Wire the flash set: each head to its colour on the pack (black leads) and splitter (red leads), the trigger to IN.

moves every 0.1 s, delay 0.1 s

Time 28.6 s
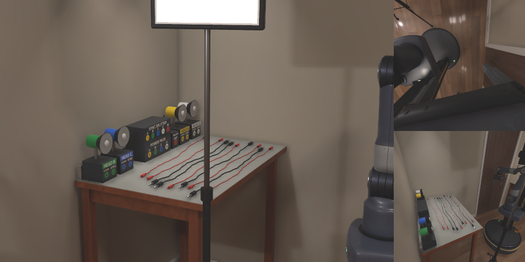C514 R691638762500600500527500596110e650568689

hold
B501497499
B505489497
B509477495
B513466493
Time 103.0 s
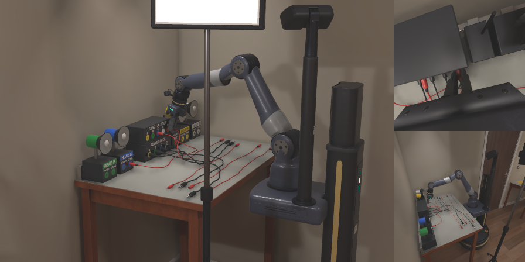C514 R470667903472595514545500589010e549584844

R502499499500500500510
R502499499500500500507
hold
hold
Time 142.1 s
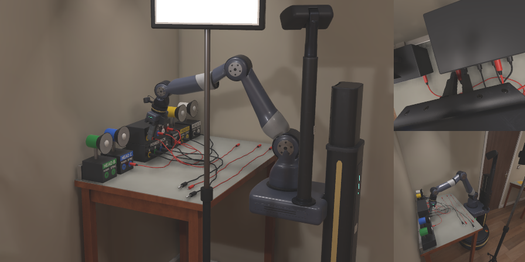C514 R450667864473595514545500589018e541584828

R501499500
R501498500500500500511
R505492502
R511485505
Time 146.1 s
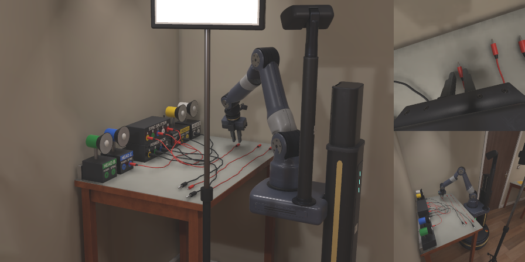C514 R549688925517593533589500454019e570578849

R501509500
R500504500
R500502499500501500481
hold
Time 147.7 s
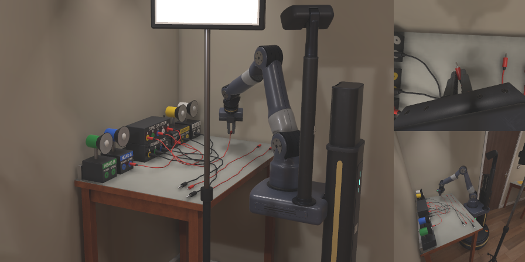C514 R540676928502593537600500494011e573576844

R472493507500473500500
R471496507500473500500
R472498507501474500500
R472500507501474501500
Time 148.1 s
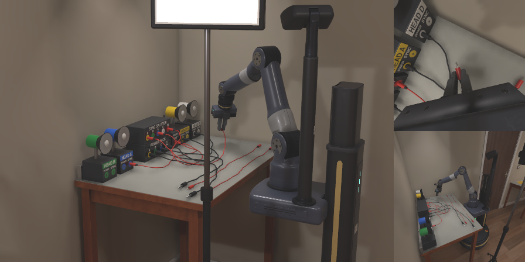C514 R528674931488593535594500533011e571577846

R472501506500473501500
R472502506500473500500
R473503506500474500500
R474505505500475500500
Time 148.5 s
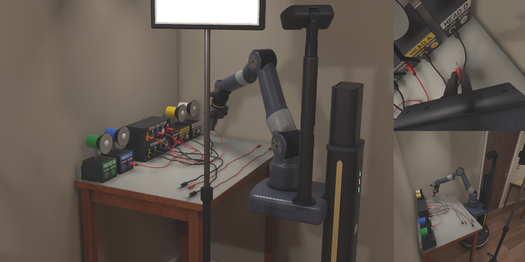C514 R515675934475593527574500568011e568580852

R476508505500476500500
R480513505500481500500
R483518505500488501500
R485520506501494501500
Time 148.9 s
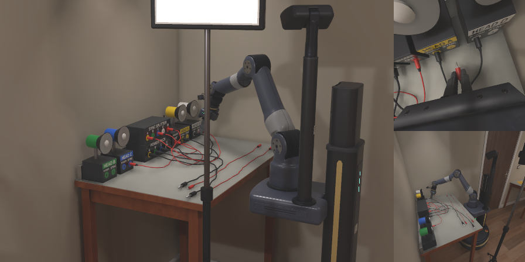C514 R505680937468593517549501587011e563587859

R486519507
R486513507
R488506506500500500500
R493501503
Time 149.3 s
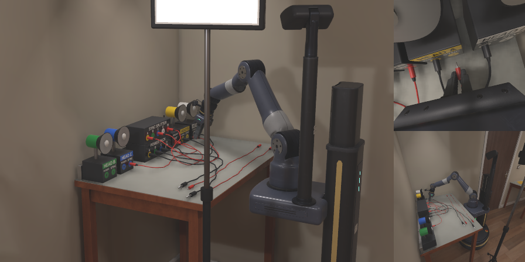C514 R499687940467593517546500589011e558593865

hold
hold
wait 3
R501498499
hold
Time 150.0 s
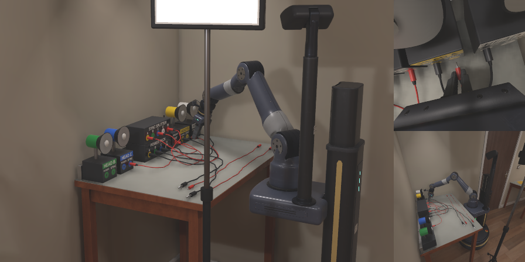C514 R497687941466593517546500589011e557594866

hold
hold
R498500501
R495500502
R494500503
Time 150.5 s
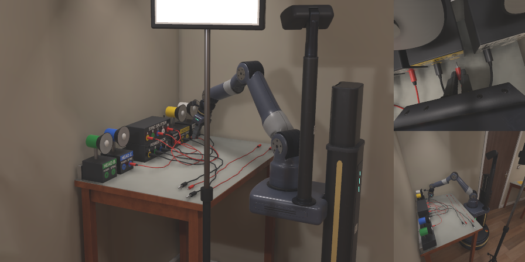C514 R497687941467593517546500589011e556595866

R493499503
R492499504
R490499505
R489499506
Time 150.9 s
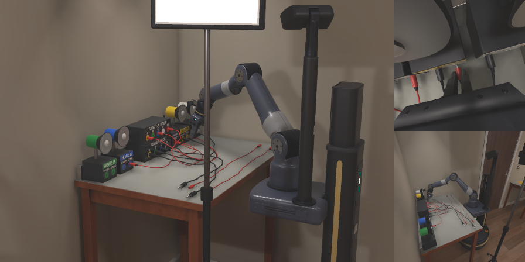C514 R494687942467593516545501589011e555597867

R488500506
R490500506
hold
R498500502
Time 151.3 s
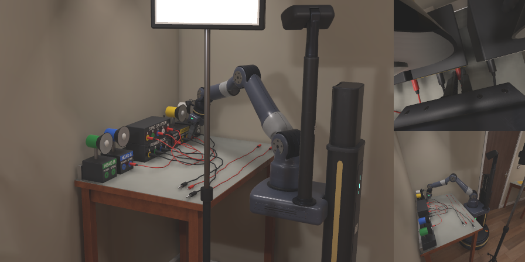C514 R492687943468593515546501589011e553599869

R502500499
R503500498
hold
hold
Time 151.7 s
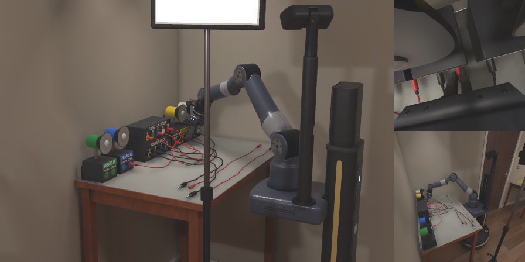C514 R492687943466593517546500589011e554598868

R502499499500500500510
R502499499500500500507
R502498499500500500511
R501491497
